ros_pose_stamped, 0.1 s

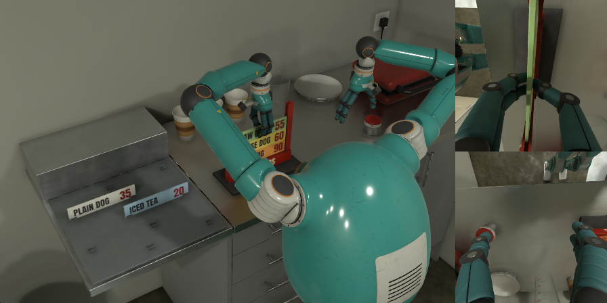R 329 -329 185, 0 0 -100, 0 100 0, 126, tips 0 -75 146, 12 74 147, -12 74 147. L 421 0 170, -8 0 -100, 100 -1 -8, 0, tips 0 8 145, 12 -9 147, -12 -9 146. Base. Camera -779 887 1199, 68 -43 -60, -53 -85 0
right_pose: {position: {x: 0.3285, y: -0.3287, z: 0.1855}, orientation: {x: -0.001, y: 1.000, z: 0.001, w: 0.000}}
right_gripper: {position: 0.1261}
right_thumb: {thumb_x: 0.0000, thumb_y: -0.0749, thumb_z: 0.1456}
right_index: {index_x: 0.0115, index_y: 0.0736, index_z: 0.1467}
right_middle: {middle_x: -0.0115, middle_y: 0.0736, middle_z: 0.1467}
left_pose: {position: {x: 0.4207, y: 0.0004, z: 0.1698}, orientation: {x: -0.709, y: -0.704, z: 0.030, w: 0.026}}
left_gripper: {position: 0.0001}
left_thumb: {thumb_x: 0.0000, thumb_y: 0.0082, thumb_z: 0.1452}
left_index: {index_x: 0.0115, index_y: -0.0090, index_z: 0.1465}
left_middle: {middle_x: -0.0115, middle_y: -0.0090, middle_z: 0.1464}
base: {forward: 0.0000, left: 0.0000, turn_left: 0.000}

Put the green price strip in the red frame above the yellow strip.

right_pose: {position: {x: 0.3286, y: -0.3287, z: 0.1861}, orientation: {x: -0.001, y: 1.000, z: 0.001, w: 0.001}}
left_pose: {position: {x: 0.4203, y: 0.0005, z: 0.1701}, orientation: {x: -0.709, y: -0.704, z: 0.030, w: 0.028}}
left_gripper: {position: 0.0047}
left_thumb: {thumb_x: 0.0000, thumb_y: 0.0111, thumb_z: 0.1456}
left_index: {index_x: 0.0115, index_y: -0.0122, index_z: 0.1467}
left_middle: {middle_x: -0.0115, middle_y: -0.0122, middle_z: 0.1465}
